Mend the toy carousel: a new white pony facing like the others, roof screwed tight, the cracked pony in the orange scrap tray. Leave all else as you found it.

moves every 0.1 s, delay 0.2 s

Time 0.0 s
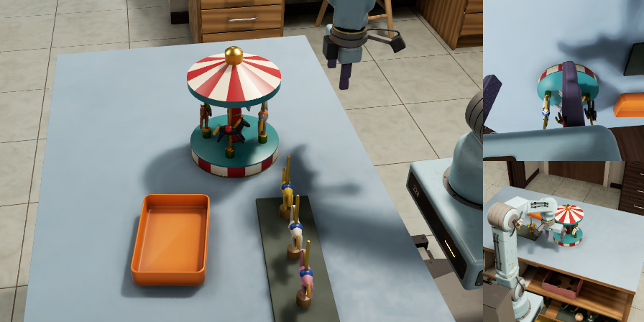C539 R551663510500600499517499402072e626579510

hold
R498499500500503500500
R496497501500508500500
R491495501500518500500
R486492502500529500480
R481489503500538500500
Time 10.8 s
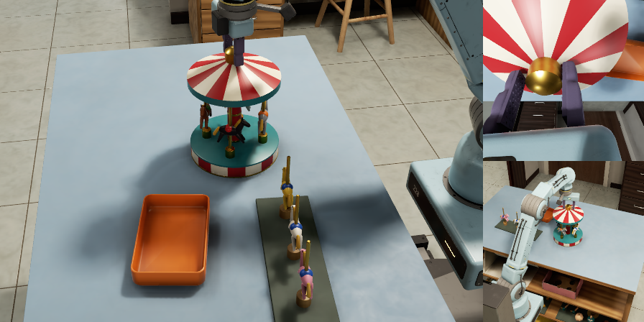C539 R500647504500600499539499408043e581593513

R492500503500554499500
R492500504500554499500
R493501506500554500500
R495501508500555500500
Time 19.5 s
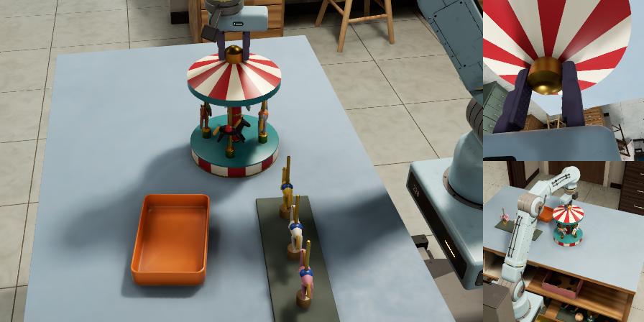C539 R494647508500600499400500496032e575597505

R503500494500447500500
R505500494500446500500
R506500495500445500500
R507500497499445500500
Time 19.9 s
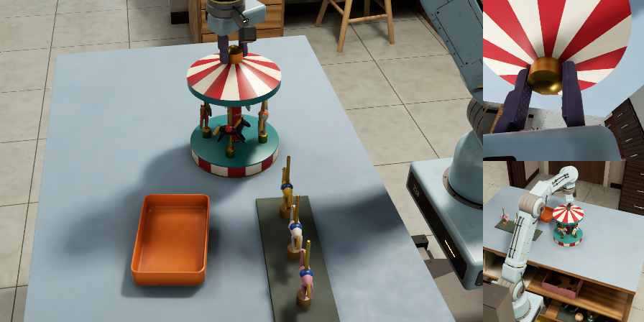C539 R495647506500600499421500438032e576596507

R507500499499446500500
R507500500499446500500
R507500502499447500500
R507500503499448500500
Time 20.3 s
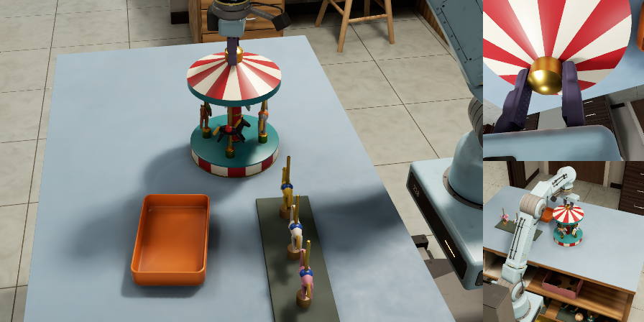C539 R498647504500600500503500400032e579594511

R506500505499448500500
R505500506499449500500
R504500507499450500500
R502500507499450500500
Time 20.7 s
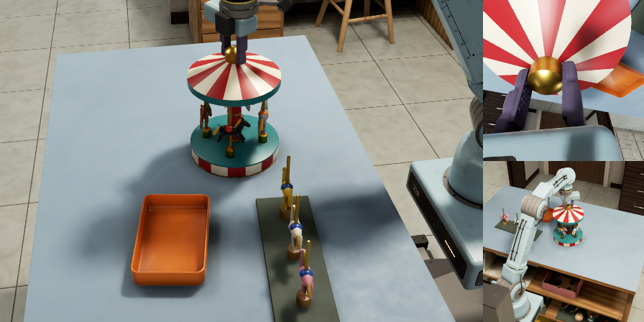C539 R501647505500600500566500425032e582593514

R501500508499450500500
R500500508499451500500
R498500508500451500500
R497500508500450500500
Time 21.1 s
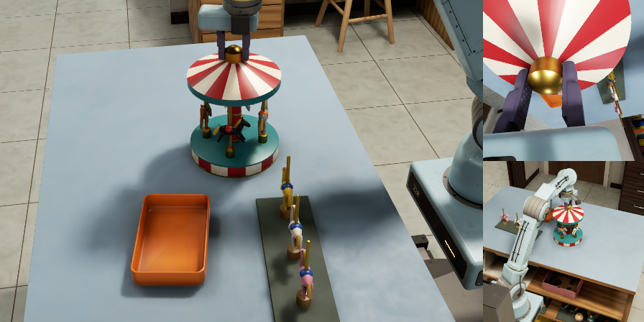C539 R502647508500600499600500501032e583592519

R496500507499452500500e496504514
R496500506499459500500e495505513
R496500505499468500500
R497500503500482500500
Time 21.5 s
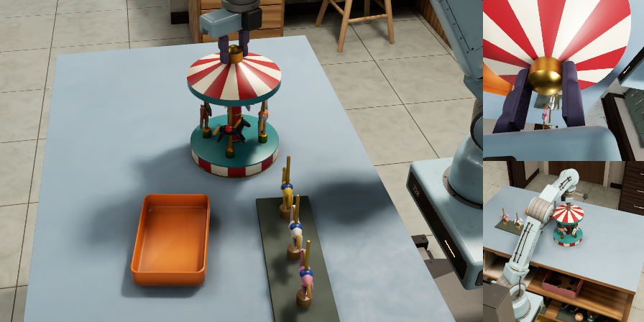C539 R501647511500600499574500567032e582593523

hold
hold
R499500501500501500510
hold
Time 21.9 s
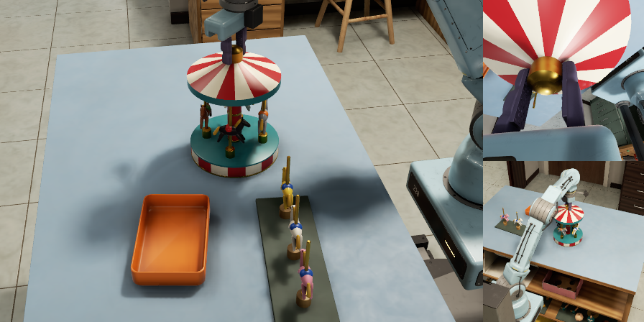C539 R501647512500600499556500583032e581595525

hold
hold
R500500500500501500500
R502500500500510500500
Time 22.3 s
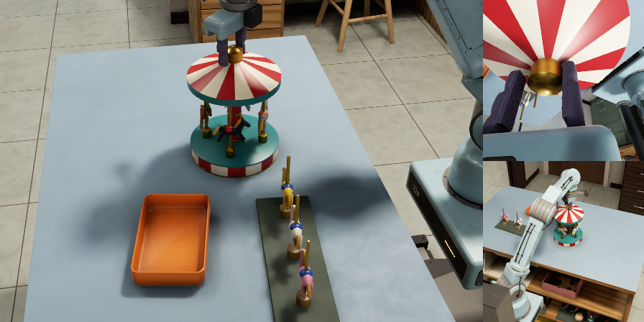C539 R500647512500600499557500582043e581595526

R505500499500523500500
R506500496500536500500
R505500494500545500500
R503500492500550500500
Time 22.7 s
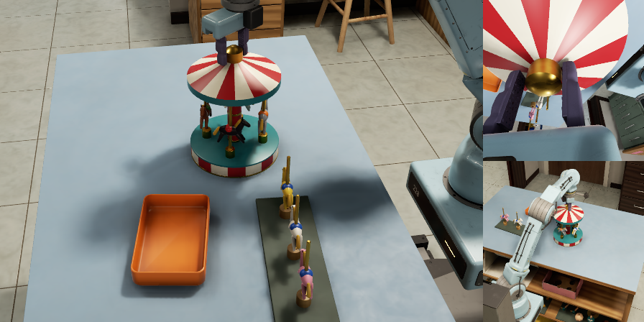C539 R502647512500600499574500567043e582594525

R502499492500549500500
R500500491500549500500
R499500492500550500500
R497500492501551500500
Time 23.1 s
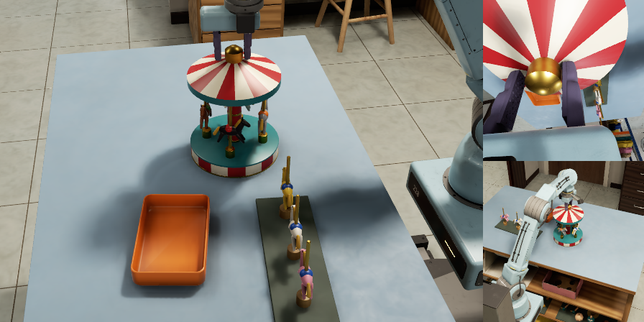C539 R503647508500600499600500500043e584592520

R496500492501552500500
R494500493500550500500
R493500495500552500500
R492500496500551499500
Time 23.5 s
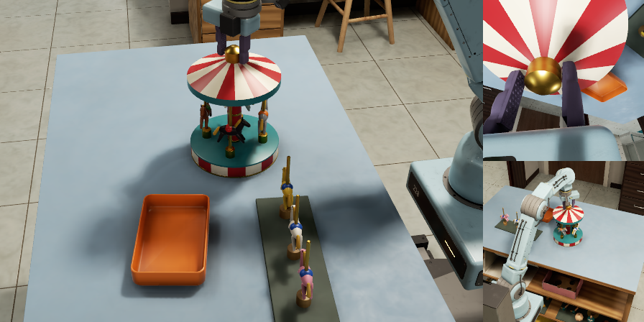C539 R502647505500600499572500430043e583592515

R491500497500551499500
R491501499500553500500
R492501501500554500500
R492500503500554500500
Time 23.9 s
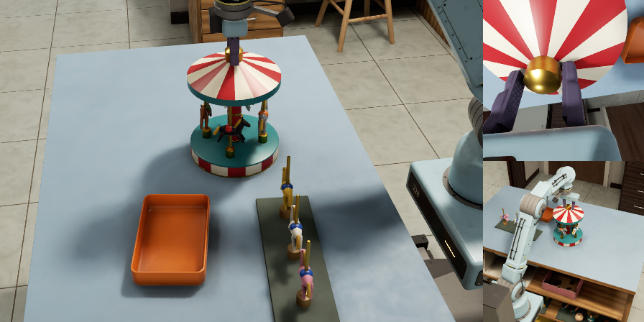C539 R499647504500600499513499401043e580594511

R492500505500554500500
R493500506500555500500
R494500507500555499500
R496500508500556499500e495503497
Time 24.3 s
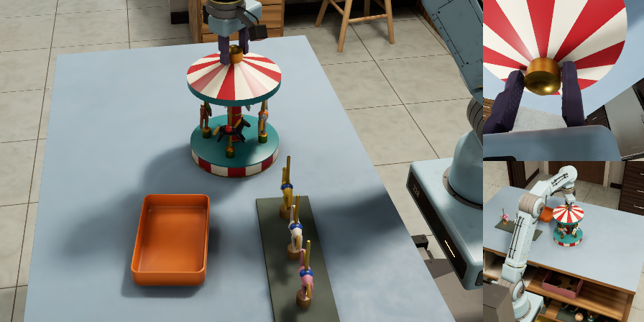C539 R495647505499600499429499430043e577596507

R498500510500556500500e498501498
R501501511500557500500
R502501507500549500500
R504500504500536500500
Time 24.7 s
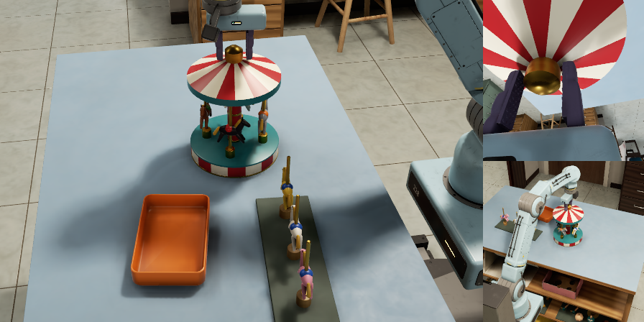C539 R493647509500600499400500507043e574597505

R504499503500525500500
R502500502500514500482
R501500500500506500500
hold
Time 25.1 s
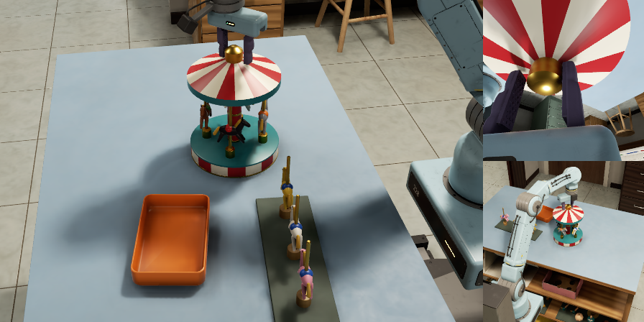C539 R495647511500600499416500554042e575597503

hold
hold
R499500499500492500500
R499500498500481500500
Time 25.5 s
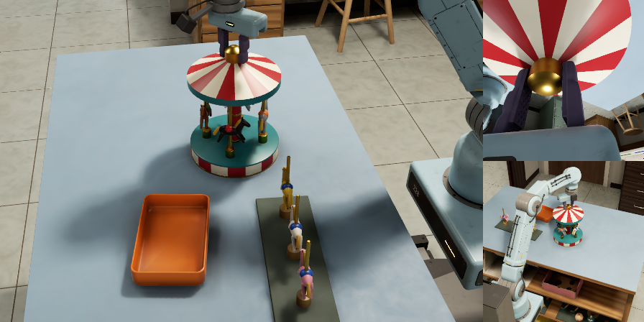C539 R495647511500600499417500556032e576597503

R498500496500467500500
R498500494500455500500
R499500493500448500490
R501499493500447500500
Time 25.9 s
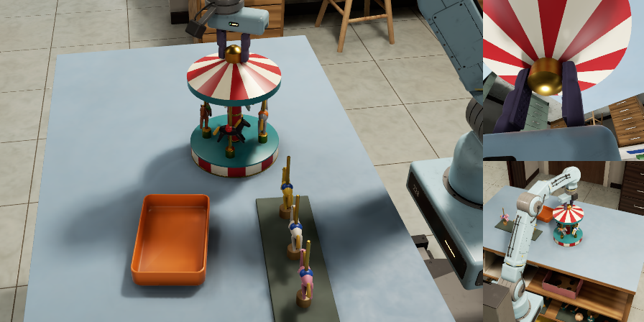C539 R494647509500600499402500522032e575597504

R502499493500446500500
R503499494500448500500
R504499495500447500500
R505499496499447500500
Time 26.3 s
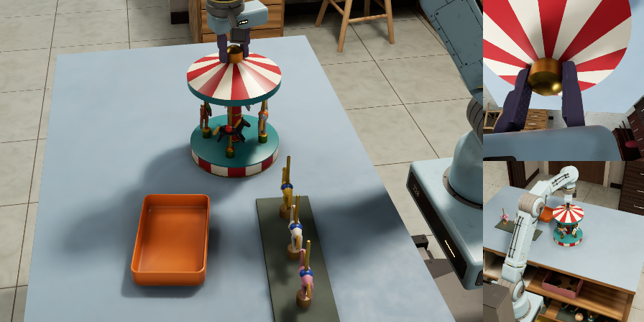C539 R495647507500600499412500453032e576596507

R506499497499446500500
R506499498500447501500
R507499500499447501500
R506499501499447500500
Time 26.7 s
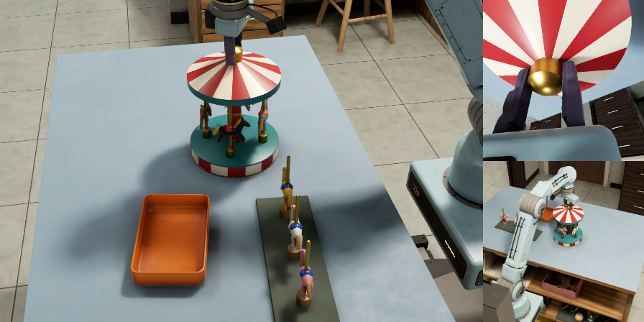C539 R497647505500600499473500404032e578595510

R506499503499447500500
R505499504499448500500
R505500505499449500500
R504500506499448500500
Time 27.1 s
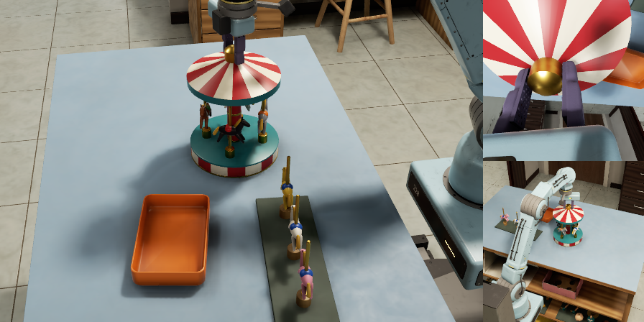C539 R501647505500600500558500418032e581593513

R502499507499450500500
R501499507499449500500
R500499507499451500500e500502514
R499499507499451500500
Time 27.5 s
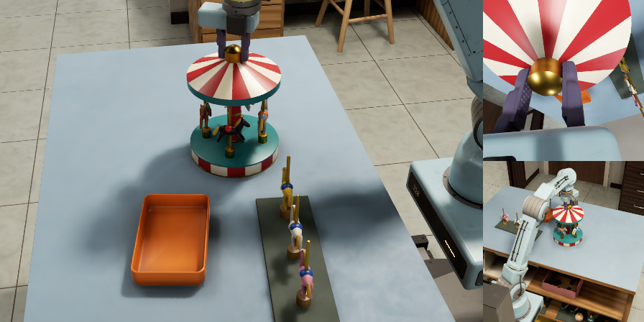C539 R502647508500600500598500482032e583592517

R497498507499451500500
R496497506500452500500
R497497505500459500500
R497498504499468500500
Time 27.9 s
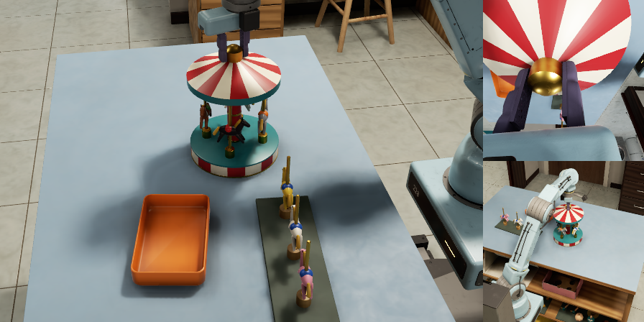C539 R502646511500600499584500554032e582593523

R498498502499482500500
hold
hold
R500499500
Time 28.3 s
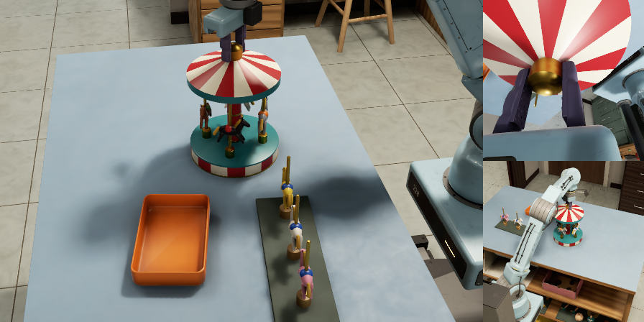C539 R500646512500600499557501582032e581595525

hold
R500494500
R500488501500501500500
R499481507500505501500
R498476515500510500500
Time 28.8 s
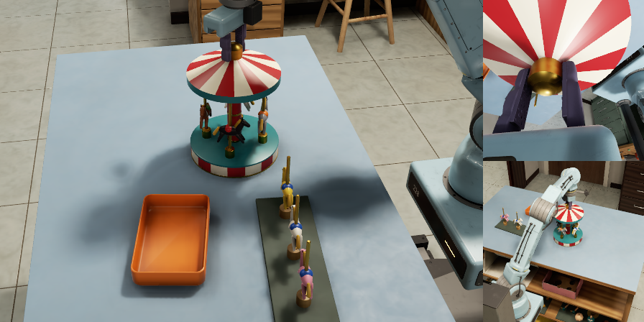C539 R500646512500600499557501582032e581595525

R495478528500514500500
R491486541500517500500
R489496549500516500500
R489506549500514500500
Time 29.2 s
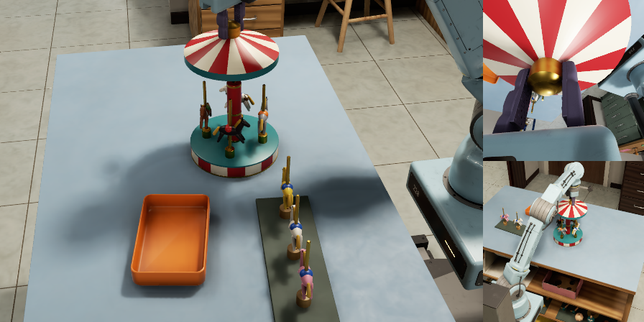C539 R499636518500600499567501574032e580595526

R490517546500513500500
R491526543500513500500
R493534537501514500500
R495539532501515500500
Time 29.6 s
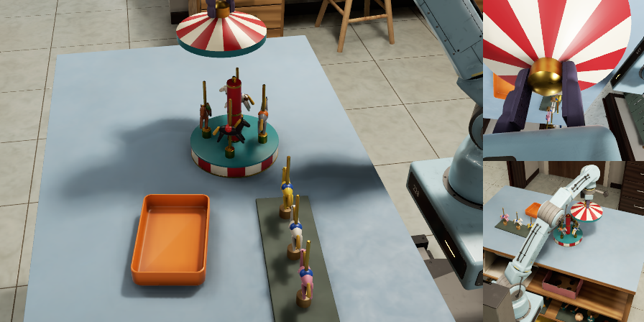C539 R495637537500600499581501559032e574601533

R498543528500515500500
R500545524500513500500
R502546520500511500500e499508517
R503548518500511500500
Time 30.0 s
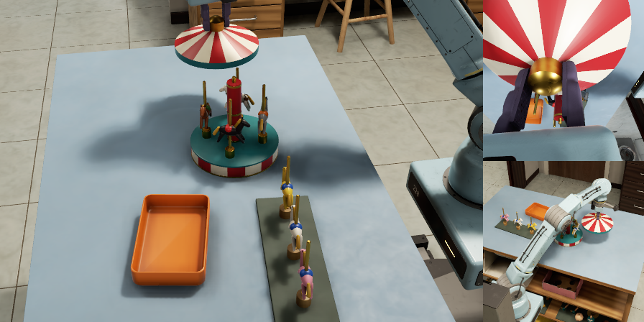C539 R492653552500600499592500540032e572605540

R503546515500509501500
R503546512500506501500
R502538507500504500500
R501526503
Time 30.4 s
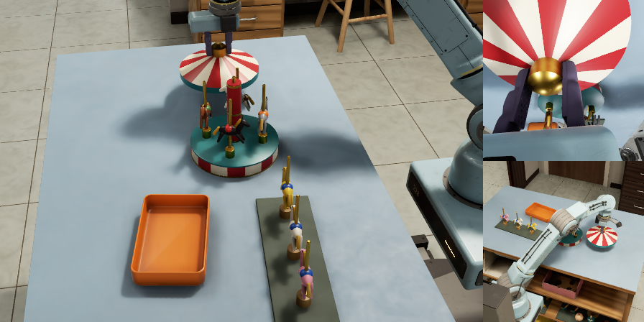C539 R492673561500600499597500523032e571609547

R501515500
R501509500
R500504500
hold
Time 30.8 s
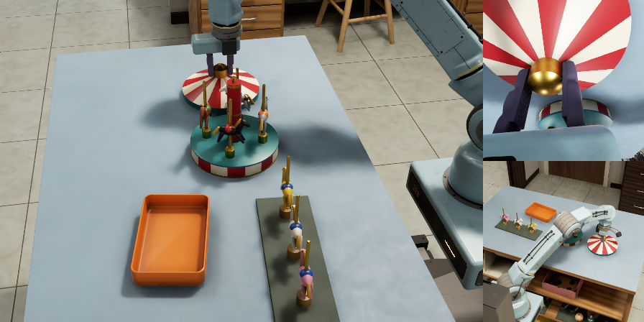C539 R493689564500600499598500518032e569612549

hold
R500500500
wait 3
R500500500500500500512
hold
hold
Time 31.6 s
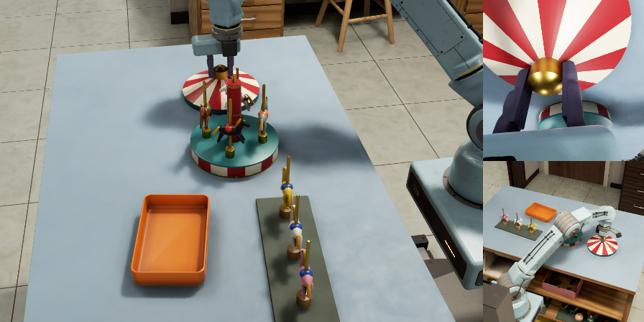C539 R493689564500600499598500518032e569612550

hold
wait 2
R501495500
R502488499
R504477497499501500500
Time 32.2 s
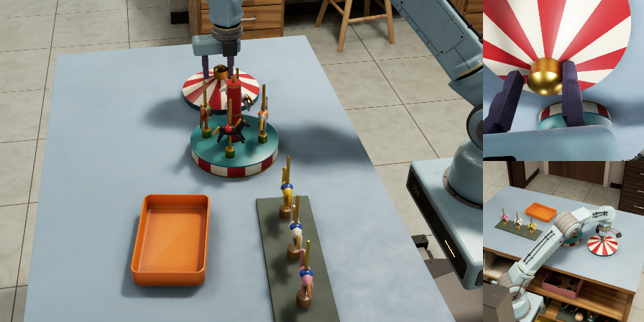C539 R493689564500600499598500518044e569612550

R506469494497502500500
R509464484492504501500
R509462472488507501500
R510461464484510501500
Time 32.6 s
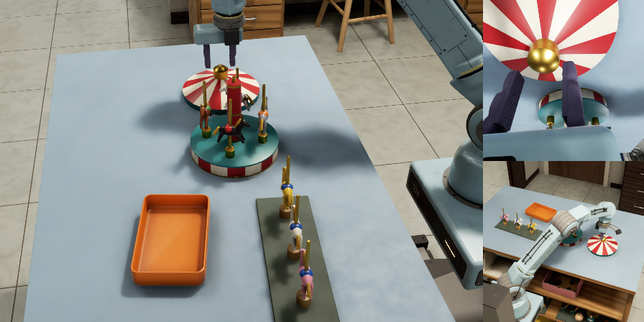C539 R494682563500600498599501517044e572608548

R510464461482512501478
R510468456480512500500
R509474451480511499500
R507484453482510498500
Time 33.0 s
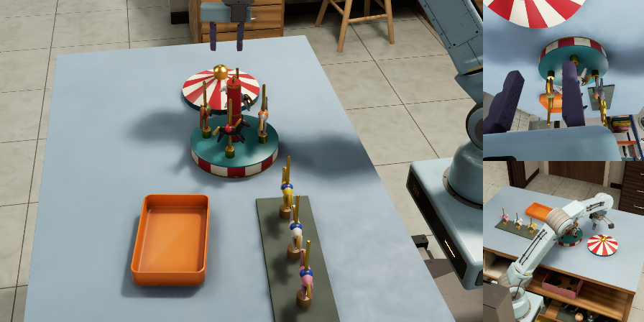C539 R499664549496597476600505502044e580601545

R505494460486508498500
R502503472491505499500
R501508483
R500506493
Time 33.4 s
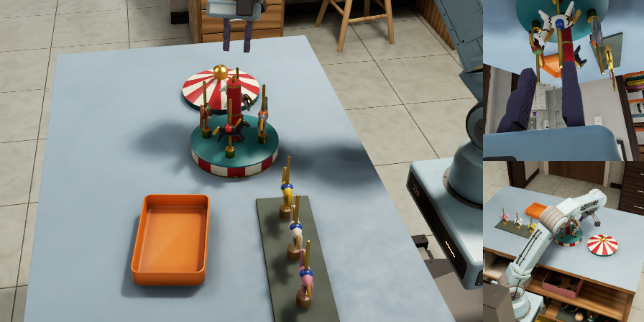C539 R503656529493588453599501487023e586597542

hold
hold
R499503499
R498507496
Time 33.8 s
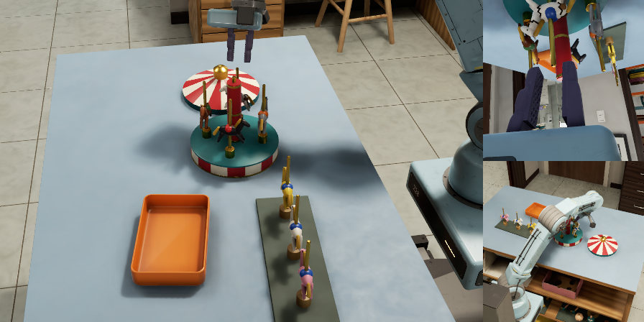C539 R503658525492587451599500485022e586596541

R496513493500501499500
R495516491
R495514493
R497509496
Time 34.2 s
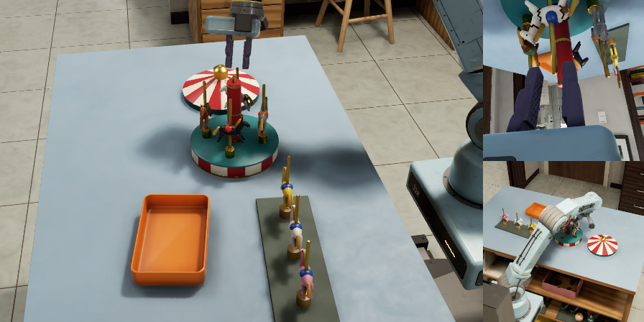C539 R502662523493587451599500485022e584597541

R499504498
hold
R500500499
R500500500500500501478
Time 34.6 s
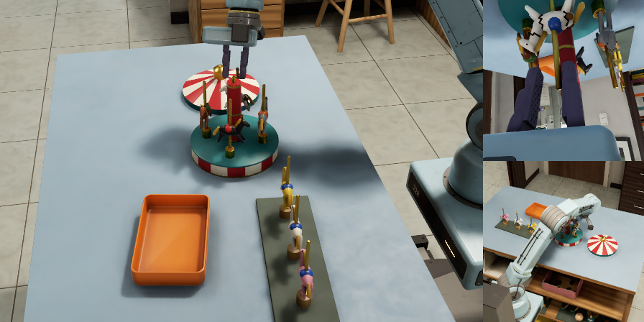C539 R501666521493587451599499485022e582598541

R500500500
hold
hold
hold
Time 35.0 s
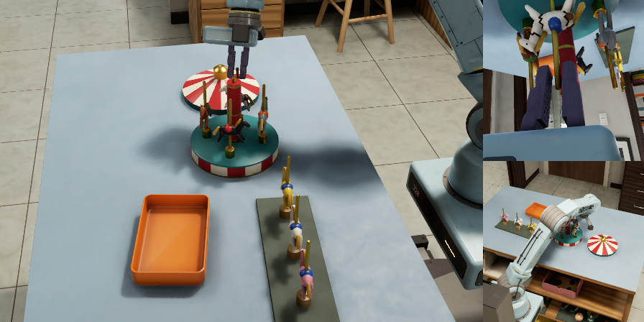C539 R501666521492587451599500485013e583598541

hold
hold
hold
R500494500
R500486500
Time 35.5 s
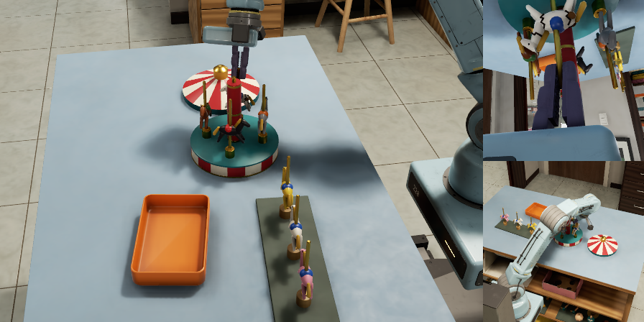C539 R500666521492587451599500485005e583598541

R500476500
R500468500499502498500
R499458498499509494500
R498452496498517490500
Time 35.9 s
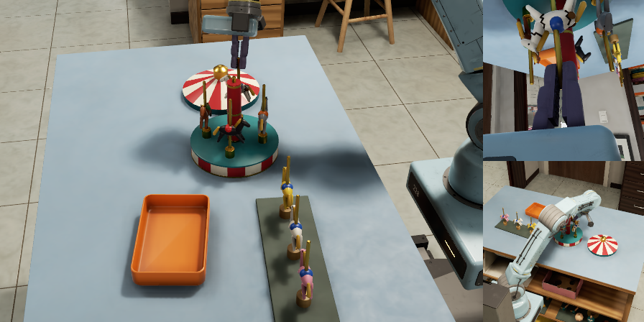C539 R500660521492587451599501484005e584597540

R496455491496528485500
R494463489495537480500
R492474485495541477500
R491484482494541477500
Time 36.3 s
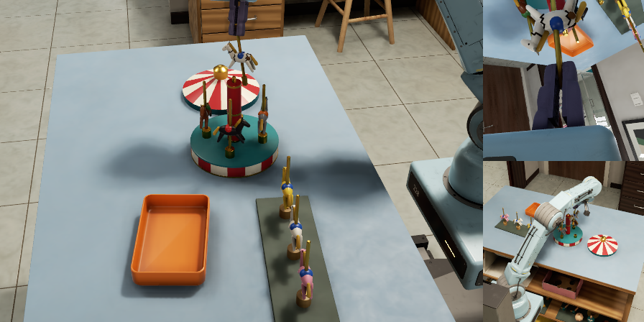C539 R499639519491586450587482454005e585595536

R490493478494540478500
R489499476494539478500
R487505473493539478500
R485512469493539478500
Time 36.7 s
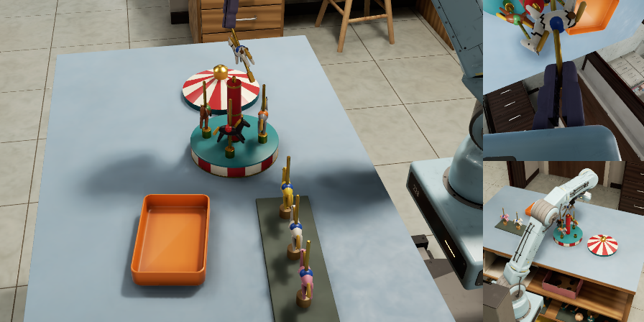C539 R495633510490585448535454418005e582595529

R484517464492538478500
R483521461492538478500
R483526460492537478500
R484527459492535479500
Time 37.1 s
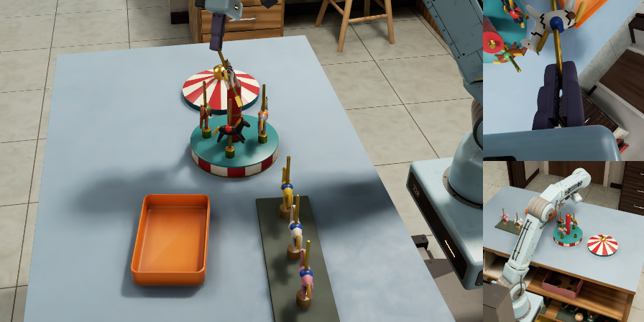C539 R489638496487583445469444423005e578596521

R484529458492533480500
R484531458493532480500
R486531460493530481500
R487533459492530481500
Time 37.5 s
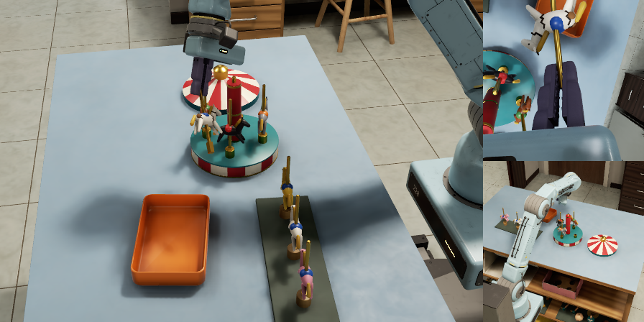C539 R483649480485581443425453453005e572599511

R487535461492530481500
R488537462492529481500
R491536468493525483500
R493535475495521486500
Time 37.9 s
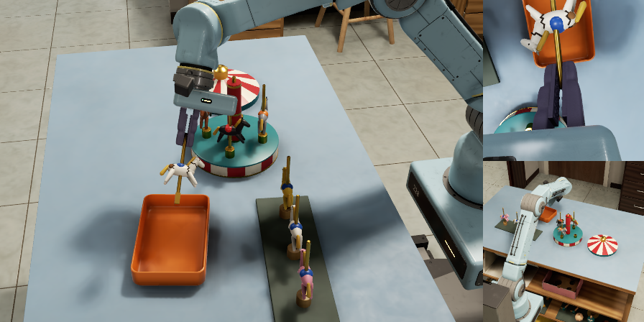C539 R476665460482579442402480502005e565605500

R496527485497513491500
R498519493498506496500
R500511498499502499500
hold
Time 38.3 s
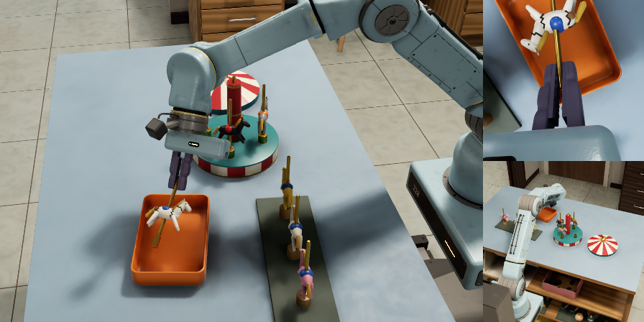C539 R474678451482579442404498528005e560612491

hold
hold
R501504500
R502510500500500499500
R501517500
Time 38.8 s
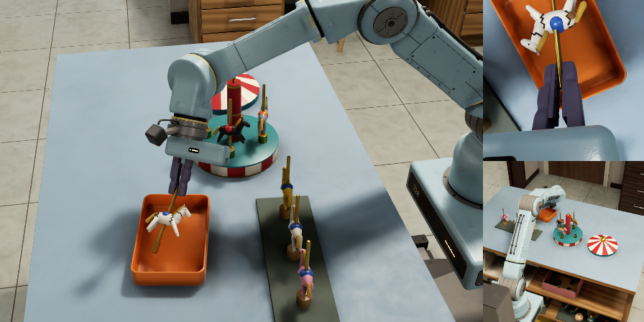C539 R474681451481579441404500530005e559613491

R500521500
R500517500
R500510500
hold
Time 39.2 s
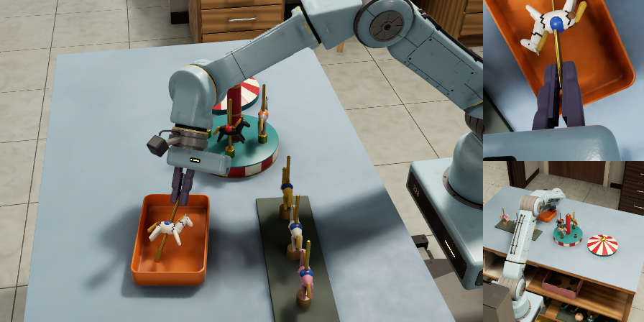C539 R474687451482579441404500530005e557615491

R500501500
hold
hold
R500500500500500500512
hold
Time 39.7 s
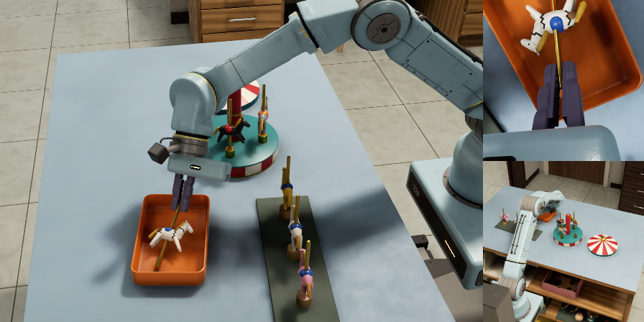C539 R474690451482579441405500530005e557615491

hold
hold
hold
hold
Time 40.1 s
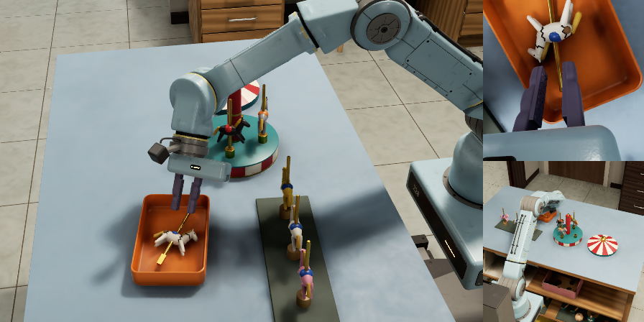C539 R474690451482579441405500530018e557615491

hold
hold
R500494502
R501488503
